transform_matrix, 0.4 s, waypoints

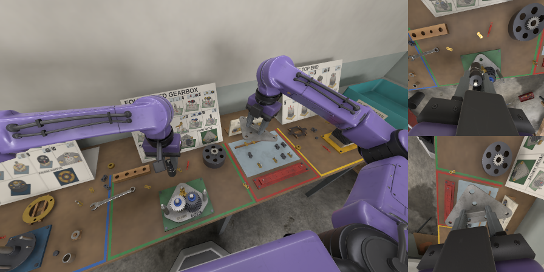R 466 -305 228, 0 0 -100, 88 47 0, 43. L 401 28 206, 0 0 -100, -26 -97 0, 29. Base. Camera 126 -20 633, 64 -16 -75, -24 -97 0
right matrix: -0.470 0.883 -0.001 0.466 0.883 0.470 -0.004 -0.305 -0.003 -0.003 -1.000 0.228; gripper: 0.043
left matrix: 0.965 -0.262 0.001 0.401 -0.262 -0.965 0.005 0.028 0.000 -0.005 -1.000 0.206; gripper: 0.029
base: 0.000 0.000 0.000

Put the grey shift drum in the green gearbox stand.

right matrix: -0.476 0.879 0.003 0.466 0.879 0.476 0.004 -0.305 0.002 0.004 -1.000 0.228; gripper: 0.033
left matrix: 0.965 -0.263 -0.002 0.383 -0.263 -0.965 -0.008 0.008 0.000 0.008 -1.000 0.153; gripper: 0.000
